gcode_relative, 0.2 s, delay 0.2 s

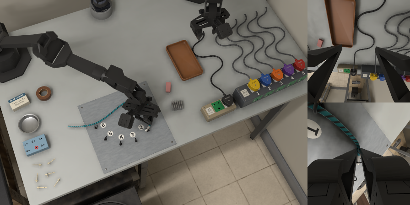R 593 -63 25, 44 17 -88, 72 52 46, 5. L 414 277 167, 8 0 -100, 0 100 0, 66. Camera 1040 -347 1359, -35 23 -91, 46 88 5

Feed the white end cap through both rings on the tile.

T1 G91 G1 X1.3 Y-2.9 Z1.5 A-0.4 B-1.2 C-3.3 S0.0
